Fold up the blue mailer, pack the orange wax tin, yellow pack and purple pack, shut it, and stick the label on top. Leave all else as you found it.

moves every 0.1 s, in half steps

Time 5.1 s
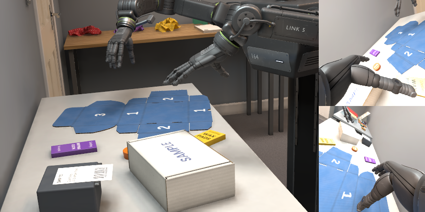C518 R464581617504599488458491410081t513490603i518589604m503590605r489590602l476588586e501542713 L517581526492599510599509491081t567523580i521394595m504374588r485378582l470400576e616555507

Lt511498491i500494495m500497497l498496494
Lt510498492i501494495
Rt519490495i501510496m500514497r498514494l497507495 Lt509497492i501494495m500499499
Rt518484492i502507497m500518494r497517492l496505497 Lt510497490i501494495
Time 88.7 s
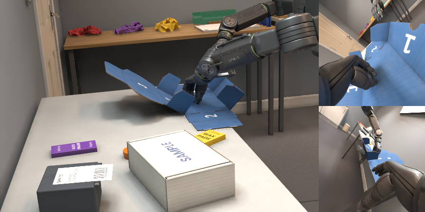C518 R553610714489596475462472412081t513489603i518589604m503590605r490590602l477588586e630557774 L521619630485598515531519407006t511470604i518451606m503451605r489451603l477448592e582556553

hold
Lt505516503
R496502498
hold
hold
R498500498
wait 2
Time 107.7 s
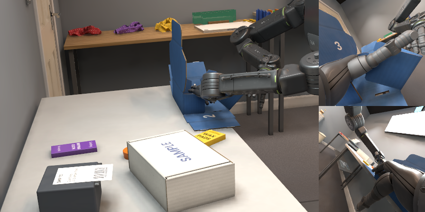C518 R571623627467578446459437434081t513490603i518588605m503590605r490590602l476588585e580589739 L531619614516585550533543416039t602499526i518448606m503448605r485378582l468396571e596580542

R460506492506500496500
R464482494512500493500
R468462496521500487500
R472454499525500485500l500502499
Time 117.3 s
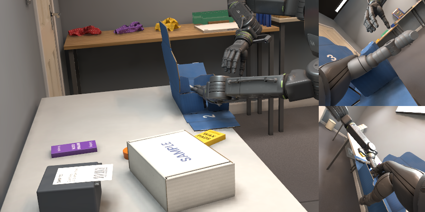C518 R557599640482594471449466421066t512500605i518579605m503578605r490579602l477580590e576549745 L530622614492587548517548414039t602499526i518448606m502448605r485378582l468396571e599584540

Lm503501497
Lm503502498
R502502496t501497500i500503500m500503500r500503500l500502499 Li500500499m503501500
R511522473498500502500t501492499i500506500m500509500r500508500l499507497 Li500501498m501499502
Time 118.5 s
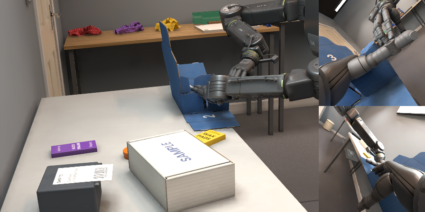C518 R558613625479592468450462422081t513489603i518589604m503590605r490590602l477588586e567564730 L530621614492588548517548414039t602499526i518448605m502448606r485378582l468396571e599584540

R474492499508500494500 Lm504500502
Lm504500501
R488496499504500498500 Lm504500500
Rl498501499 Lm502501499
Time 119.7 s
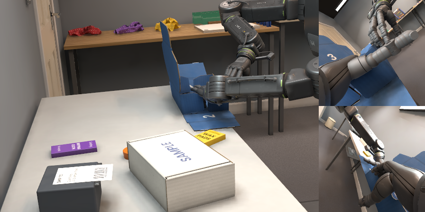C518 R556611625481594471449465421072t513498604i518582606m503583606r490583602l477585587e565559728 L530621614494588548519548414039t602499526i518447605m501449605r485378582l468396571e599583540

Ri500495500m500496500r499495500 L500508502501500478500i500501500m504504501
Rt500504501i500499500r499497500 L500508502501500478500m503503500
Rt500501500i500498500m500499500 Lm503501499
Ri500499500l498496502 L498514502502500492500m503499498
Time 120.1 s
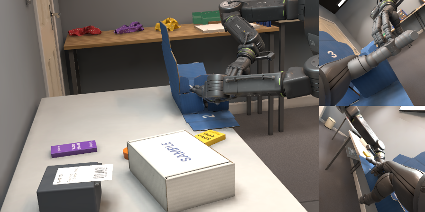C518 R556611625480594471450465421066t513501605i518579606m503580605r490579602l478583588e565559728 L530621614500588548523547415038t602499526i518448605m505450606r485378582l468396571e598582541

Rl498495502 L496516502502502502500m502496498
Rl498494503 L496518502502502508500m500494498
Rl497494503 L496520502499502514500m496494499
R500506502 L496520502499502512500m497499501
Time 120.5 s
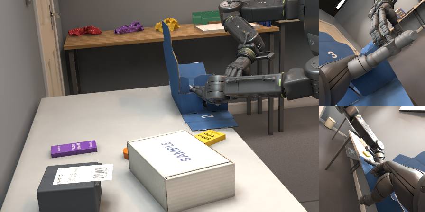C518 R555611625480594471450465421066t513500604i518579606m503579605r489579602l477583589e565559728 L529622614494588547519547414041t602499526i518448605m504444604r485378582l468396571e598583541

Rl497494503 Lm498502501
Rl497493503 L502518502502500502500m500504501
Rl498492503
Rl498492503 Lm500503501
Rl498491503 Lm501505501
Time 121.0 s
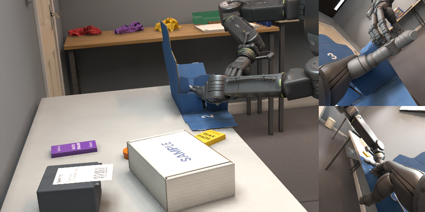C518 R555611625480594471450465421066t513500604i518579606m503579605r489579602l477583589e565559728 L529622614493588547518547414040t602499526i518448605m503446605r485378582l468396571e598583541

R500500500500500500500 L500500500500500500500m501507501
Lm501509500
Rl498490504 Lm500510498
Lm500510496
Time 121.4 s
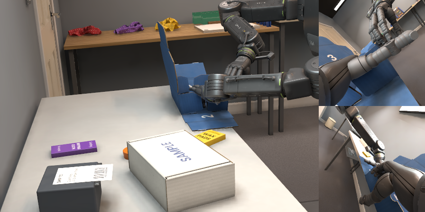C518 R555611624479593471451464421066t513500604i518579606m503579605r489578602l476580590e565559728 L528621614492588546517547413039t602499526i518448605m504448607r485378582l468396571e599583540

Rr500501500l498491503 Lm499507495
R500504502l497492502 Lm499504496
Rl497493502 Lm499499497
Rl497492502 Lm499495499
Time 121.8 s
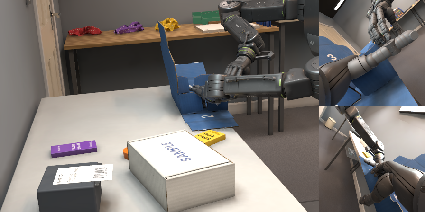C518 R555610624479593471451464421066t513500604i518579606m503579605r489578602l475578591e565559728 L529621613492588546518547413037t602499526i518448605m503451603r485378582l468396571e599583540

L500504502m500493501
R502508504500502494500 L502512504502500498500m501497502
R502510506l498492502 L504518506
L504520504502498498500
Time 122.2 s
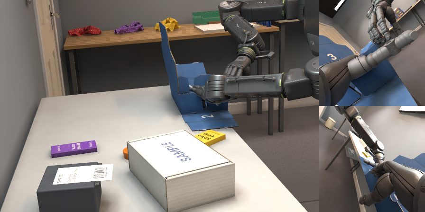C518 R556610624480594471450465421066t513500604i518579606m503579605r489579602l475578590e565559729 L529622614493588547518547414039t602499526i518448605m503447605r485378582l468396571e599583541

R500500500500500500500l499492502 L500500500500500500500m500501501
Rl499492502 Lm500501501
Lm500502501
hold
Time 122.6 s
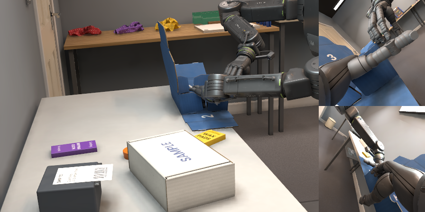C518 R555610624479593471451464421066t513500604i518579606m503579605r489579602l475576591e565559728 L528621613492588546517547413039t602499526i518448605m503448606r485378582l468396571e599583540

Lm500501500
Rl500494501 L502504502m500501499
R502508504500502496500l500493502 L504512504502498498500m500501498
R504512506500502492500l500492502 L506520506504498498500m500501497
R512508509 L506520506m500500498
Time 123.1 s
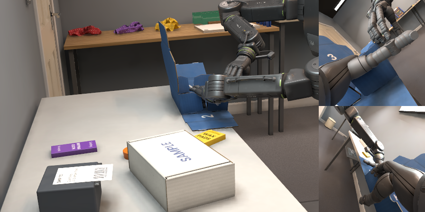C518 R556610625480593471450464421066t513500604i518579606m503579605r489579602l475576591e565559729 L529622614492588547518547414038t602499526i518448605m503449604r485378582l468396571e599583540

R519500511l500489502 L504520506504500498500m500499500
R516482533l500488502 Lm500499502
R507462556l501488502 L502520504t500499498
R496442580l502504500e548440581 Lt500498496
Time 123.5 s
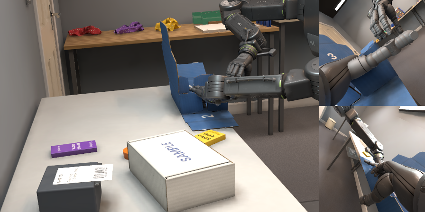C518 R558608629481594471449466421066t513500604i518579606m503579605r489579602l475566593e568557733 L529622614493588547518548414038t602499526i518448605m504448604r485378582l468396571e599584541

R494436586l501511498 Lt500499496m500499503
R495452564l501511498 Lt500499495
R496472534l501508497 Lt500499496
Lt500498496m499498503
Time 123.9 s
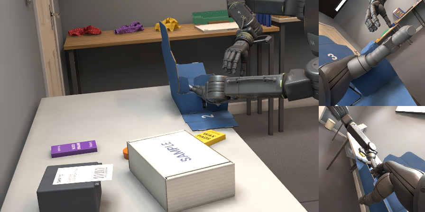C518 R557599640482594471449466421066t513500604i518579606m503579605r489579602l477576591e575549745 L529621614492588548518548414036t602497521i518448605m503449605r485378582l468396571e599584541

Lt500497496m499497503
Lt500496497m499496503
Lt500502505
Lt500504509m500495503
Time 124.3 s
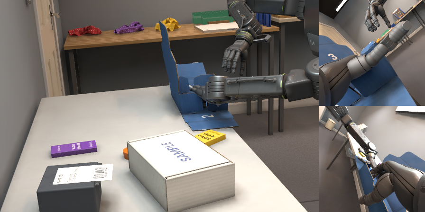C518 R557599640482594471449466421066t513500604i518579606m503579605r489579602l478578591e576548745 L529621614493587548518548414034t603494518i518448605m503448605r485378582l468396571e599584541

Lm501495502
R500500502 Lm502494502
hold
hold
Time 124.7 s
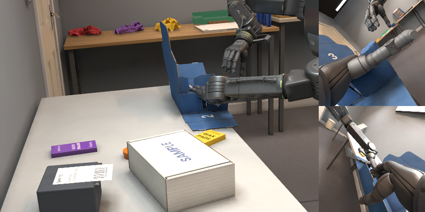C518 R557599640482594471449466421066t513500604i518579606m503579605r489579602l478578590e576548745 L529622614493588548518548414040t602499526i518448605m504445606r485378582l468396571e599584541

Lt500501500m499498501
Lt499502501m498503500
Lt499501498
Lt499500495
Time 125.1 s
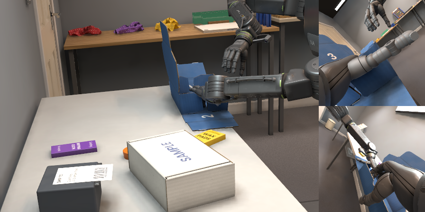C518 R557599641482594471449466421066t513500604i518579606m503579605r489579602l478578590e576548745 L529622614493588547518548414041t602500527i518448605m503444607r485378582l468396571e599584541

hold
R499500524504496498500 Lt501497496
R495500568510488495500 L502522504t502496497
R492498608514480493500 Lt502494498
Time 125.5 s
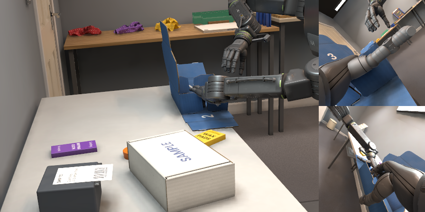C518 R557599644483595473450468419066t513500604i518579606m503579605r489579602l478578590e578546748 L529622614493588547518548414038t603497521i518448605m503444607r485378582l468396571e599584541

R489496630514476491500e602438579 L504524504t501495498m500503499
R487494636512474491500e608466578 Lt499501501
R485494635510476493500e608518576 Lt498506505
R489494636510474495500e608560574 Lt498509505
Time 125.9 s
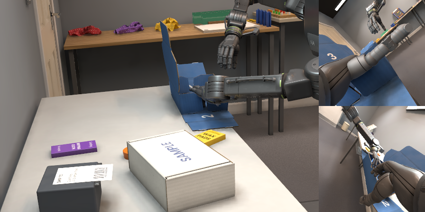C518 R555599666491597479461478411066t513500604i518579606m503579605r489579602l478578590e596541761 L529622614493588547518548414036t603495522i518448605m503444607r485378582l468396571e599584541

R493496638508472496500 Lt499506505
R491496638504470498500 Lt500502500
R483498635502472498500 Lt501497497
R464502624498478500500 Lt501496497
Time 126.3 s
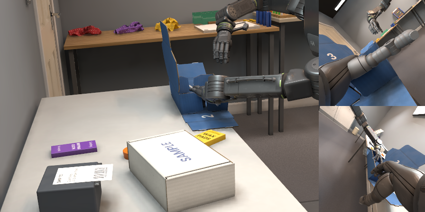C518 R553599689495598481474480405066t513500604i518579606m503579605r489579602l478578590e612552770 L529622614493588547518547414041t602500525i518448605m503444606r485378582l468396571e599584541

R434508611496486502500 Lt501495497
R413514594494494502500 Lt500496498
R400518573490498501500 Lt500496497
R403522549488500503500
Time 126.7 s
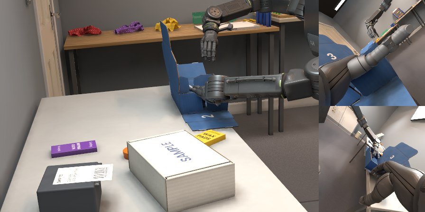C518 R541600706496597477480476405066t513500604i518579606m503579605r489579602l478578590e610552770 L529622614493588547518547414036t603494521i518448605m503444606r485378582l468396571e599584541

R409526521484500505500 Lt499507507l498501501
R414528502482500505500 L504524502t499507503
R418530492480500505500e432528466 Lt498507500e506516504
R431524488482502505500e446534467 Lt497505498
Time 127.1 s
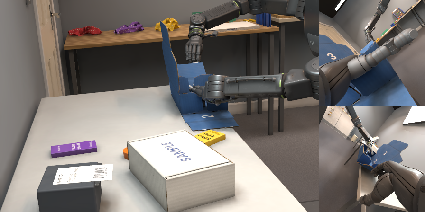C518 R526604708494594467481466408066t513500604i518579606m503579605r489579602l478578590e599553765 L529622614493588547518547414041t602500524i518448605m503444606r485378582l466397572e599584541

R456518492e467530480 Lt499502496
R480508495494502504500 Lt501497496
R494502496498500502500 Lt503493499
Lt502491500
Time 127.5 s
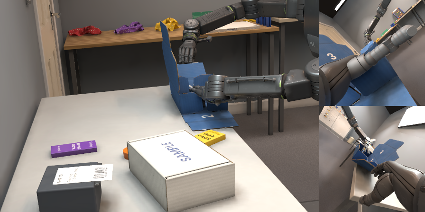C518 R521606707492592462481461410066t513500604i518579606m503579605r489579602l478578590e595557763 L529622614493588547518547414040t602499520i518448605m503444606r485378582l466397572e599584541

Lt501493504
Lt499497508
R495498486 Lt500499505
R492496470e486508491 Lt501499497e504516506
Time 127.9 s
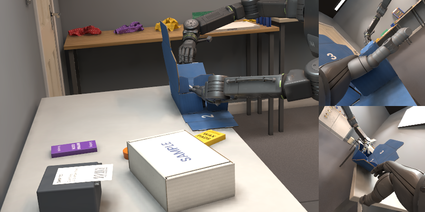C518 R521606706492592461481461410066t513500604i518579606m503579605r489579602l478578590e594557762 L529622614493588547518547414034t603493526i518448605m503444606r485378582l466397572e599584541

R492484460502496500500e485508489 Lt501502494
R496470456504492498500e483506489 Lt500504493e502508506
R498460458506490498500 Lt498509498
R500458458506488498500 Lt496514504
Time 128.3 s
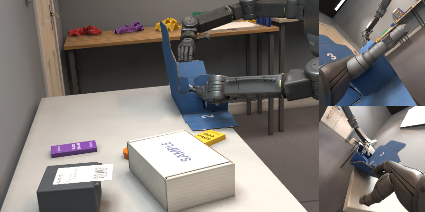C518 R520602700494593463484462409066t513500604i518578606m503579605r489579602l478578590e592558761 L529622614493588547518547414033t604492522i518448605m503444606r485378582l466397572e599584541

R500460456506488500500 Lt495514509
R500462452506488500500 Lt497508507
R501466450508488498500 Lt501498496
R503470446508488498500 Lt502496497
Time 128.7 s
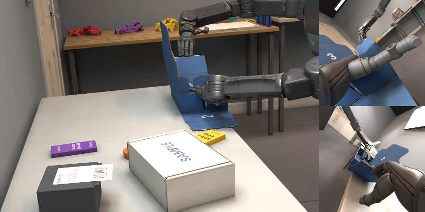C518 R520596693496594466490466407065t513500604i518579606m503578605r489579602l478578590e588555758 L529622614493588547518547414045t600504528i518448605m503444606r485378582l466397572e599583541

R503474444508488498500m501501500 Lt502494499
R503478442506488500500 Lt502493499
R503484442506488500500m501500500
R503488440506488500500m501499500e469486470 Lt501495498
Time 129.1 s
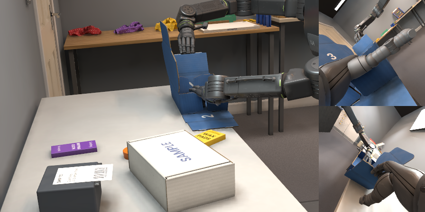C518 R520592684499595469497469405066t513500604i518579606m503579605r489579602l478578590e584553754 L529622614493588547518547414037t603496525i518448605m503444606r485378582l466397572e599583541

R501490440506488500500e470484468 Lt500497497
R501490442506490500500e468484466 Lt500499496
R500494458504492500500e477490475 Lt500500495
Lt499502494
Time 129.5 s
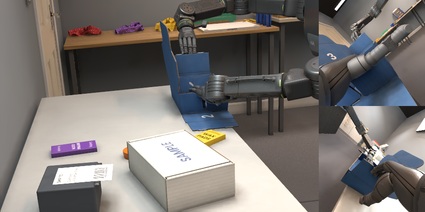C518 R521590675501596472503472404065t513500604i518579606m504578605r489579602l477579590e579551749 L529622614493588547518547414035t603493521i518448605m503444606r485378582l466397572e599583541

Lt499504495
Lt498506498
R500500498 Lt498506501
Lt498507508
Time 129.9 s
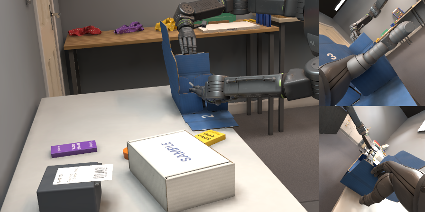C518 R521590674501596472503472404065t513500604i518579606m504578605r489579602l477579590e578551749 L529622614493588547518547414040t602499517i518448605m503444606r485378582l466397572e599583541

Lt499505512
Lt500502513
R500500496 Lt501499506
Rm499501500 Lt501497499
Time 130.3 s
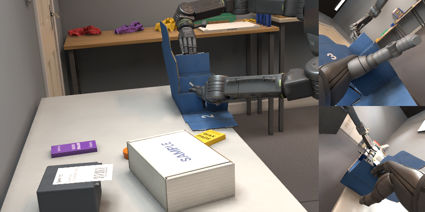C518 R521590674501596472503472404065t513500604i518579606m504578605r489579602l477579590e578551749 L529622614493588547518547414044t601503530i518448605m503444606r485378582l466397572e599583541

hold
Lt501498497
Rm500502500
hold
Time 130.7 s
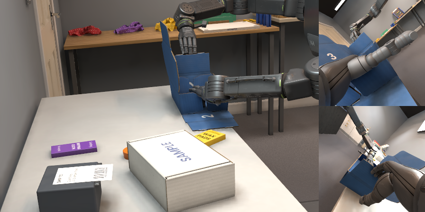C518 R521590674501596472503472404065t513500604i518579606m503578605r489579602l477579590e578551748 L529622614493588547518547414039t603497528i518448605m503444606r485378582l466397572e599583541

hold
R503500480 Lt499504497
R504502462502498500500
R507504448506496500500 Lt499504497
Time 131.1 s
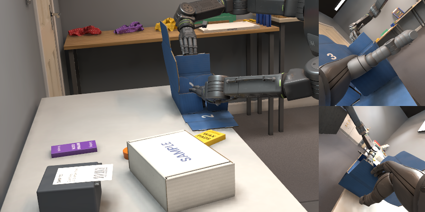C518 R521590671501596473504473404066t513500604i518579606m503579605r489579602l477579590e578551748 L529622614493588547518547414040t602499526i518448605m503444606r485378582l466397572e599583541

R505510444508496500500 Lt499503499
R505516446508496500500
R505524448510494501500m500500499
R504532454512494501500m500499500e474492463 Lt500500501
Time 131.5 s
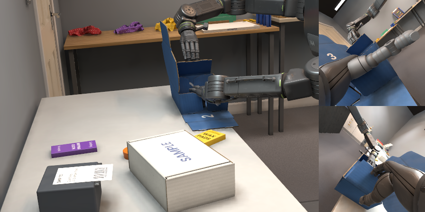C518 R522593662501597478507478403065t513500604i517577606m503579605r489579602l477579590e574550743 L529622614493588547518547414043t602501526i518448605m503444606r485378582l466397572e599583541

R504540458514496501500i500502499 Lt501498501
R504544466516498501500i500503499 Lt501496502
R503550474516498501500 Lt501498501
R501554486516498501500 Lt500501499
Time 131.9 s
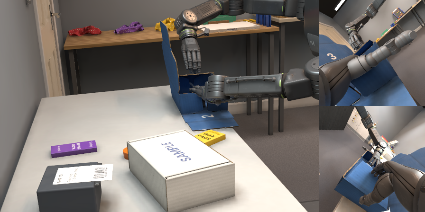C518 R523600657501599486508486401066t513500604i517579605m503578605r489579602l477579590e570549737 L529622614493588547518547414037t603496529i518448605m503444606r485378582l466397572e599583541

R500556496516500501500i500500501 Lt499503498
R498554508516500501500 Lt498506496
R497548514516500503500 Lt498505496
R497534514i500499500 Lt499503498
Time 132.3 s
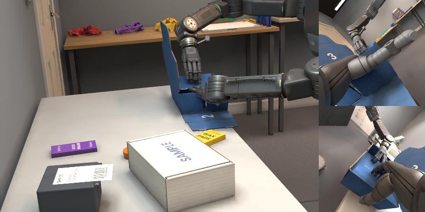C518 R522609658500600495509495401066t513500604i517580606m503579605r489579602l477579590e569551735 L529622614493588547518547414042t602501525i518448605m503443607r485378582l466397572e599583541

Rm501499500 Lt500499495
R500508504 Lt501498496
hold
Ri500498500m500499501
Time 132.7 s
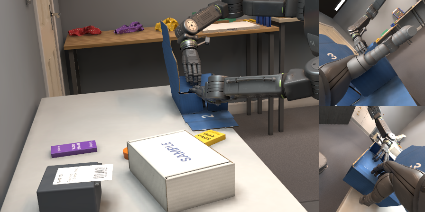C518 R522610659500600496509496400066t513500604i517580605m504579605r489579602l477579590e569551735 L529622614493588547518548414041t602499521i518448605m503443607r485378582l466397572e599583541

hold
R498504500500500502500t500506500i501500500r500495500l499494502
R496510500500500508500t500512500i500501500m499500500r500489500l499489501
R494518502497500514500t500513500m500500499r500488500l500488501e504498506
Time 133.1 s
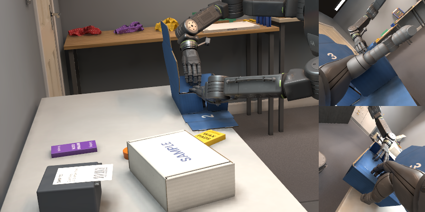C518 R522611659498600496509496400059t513508604i518580605m503579606r489574602l477570593e569551735 L529622614493588547518548414040t602499521i518448605m503443607r485378582l466397572e599583541

R492522502497500516500t500512500r501500500l500490499e504500506
R492522504497500518500t500507500i500499500r500501500l500495500e504506508
R492520502497500518500t500505499i500494500m500497500r500499500l500509500
R492522502497500518500t500504499i500493500m500496500r499499500l500509500
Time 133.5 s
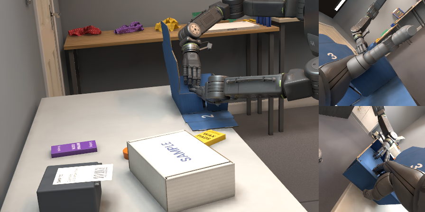C518 R521614659488599494509495401048t513517604i518578605m503578605r490574602l477570593e570552737 L529622614493588547518548414040t602499521i518448605m503443607r485378582l466397572e599583541

R492522502497500518500i500493500m500495500l500506499
R492518502499500514500t500503500i500494501m500496501r500499500l500501500
R496512502499500510500t500503500i500494500m500496500
Rt500503500l500499500
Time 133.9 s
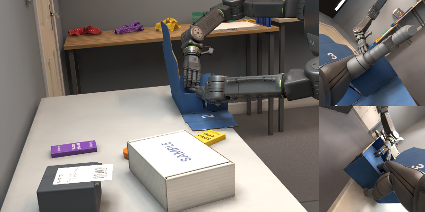C518 R519616660480598492510494401040t513521604i518573605m504573605r490573602l477574592e570553738 L529622614493588547518548414040t602499521i518448605m503443607r485378582l466397572e599583541

Rt500503500i500495500m500497500r500499500l500501500
Rt500503500i500496500m500497500
Rt500503500i500495500m500497500r500499500l500501500
Rm500497500r500499500l500501500
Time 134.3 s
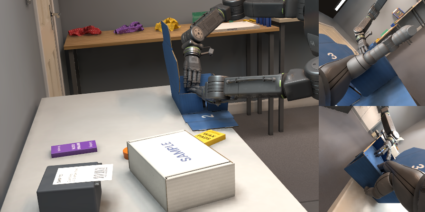C518 R519617660480598492510494401034t513524604i518571605m504570605r490572602l477574592e571554738 L529622614493588547518548414040t602499521i518448605m503443607r485378582l466397572e599583541

Rt500502500i500495500m500497500
Rt500502500m500497500r500499500
Rt500504499i499494500m500497500r500499500
Rt500505499i499494500m500497500
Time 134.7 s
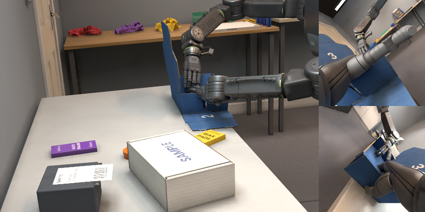C518 R519617660480598493510494401030t513526604i518568605m504568605r490571602l477575592e571554738 L529622614493588547518548414040t602499521i518448605m503443607r485378582l466397572e599583541

Rt500506498i499493499m500496499r500498500
Rt500507498i500493499m500496499
R498500502t501509497i500493499
R498500502500500502500t501510497m500497500r500498500
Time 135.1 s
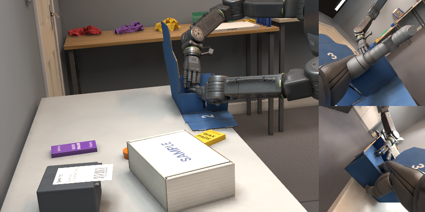C518 R519617660480598493510494401024t513528603i518564605m504565604r490569602l477575592e571554738 L529622614493588547518548414040t602499521i518448605m503444606r485378582l466397572e599583541

R496500504t501511497i500494500m500497500r500498500
R496500504t500511497i500493499m500497500r500498500l500499500
R496498502500500502500t500511496i500493499m500497499r500498500
R498500502t500512496i500491498m500495499r500497500
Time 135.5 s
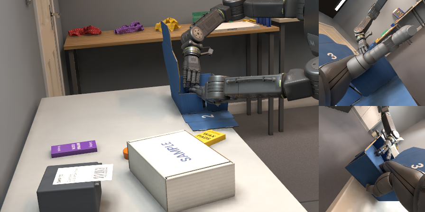C518 R519617661479597492510495401020t514531603i518563605m504563605r490567602l478572592e571554739 L529622614493588547518548414040t602499521i518448605m503444606r485378582l466397572e599583541

Rt500513495i500490498
R500498500t501513495m500495499r500497500
R500496500t501514494i499489498m500494499r500497500
R500492500t501515494r500497499
